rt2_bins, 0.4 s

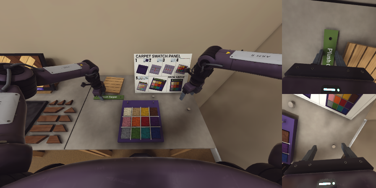R 505 -309 942, 0 0 -100, 44 -90 0, 84. L 584 299 834, 0 0 -100, 100 -1 0, 39. Base. Head -1 52. Camera 132 -1 1439, 62 -1 -79, -1 -100 0

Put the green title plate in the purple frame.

0 128 128 128 128 128 128 61 120 109 157 128 128 128 191 128 128 128 128 128
